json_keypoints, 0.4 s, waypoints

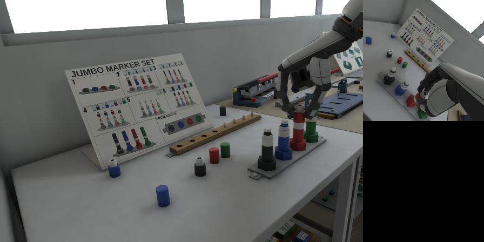R 486 42 963, 0 0 -100, 93 38 0, 17, tips 21 47 176, 34 84 178, 9 86 178, -14 58 80, -31 59 73. Base. Camera 60 553 1167, 87 -37 -32, -42 -90 -10
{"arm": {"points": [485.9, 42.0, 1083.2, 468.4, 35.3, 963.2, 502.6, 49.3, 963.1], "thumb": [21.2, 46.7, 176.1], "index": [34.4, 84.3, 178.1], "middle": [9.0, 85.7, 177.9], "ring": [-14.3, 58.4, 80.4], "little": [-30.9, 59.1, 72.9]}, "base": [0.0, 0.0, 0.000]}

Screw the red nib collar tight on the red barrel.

{"arm": {"points": [485.0, 43.9, 1081.8, 473.6, 42.5, 961.8, 495.9, 43.7, 961.8], "thumb": [23.3, 65.5, 170.2], "index": [32.0, 75.4, 175.2], "middle": [8.5, 77.2, 174.6], "ring": [-14.6, 60.8, 79.3], "little": [-30.4, 59.0, 72.7]}, "base": [0.1, 0.1, 0.000]}
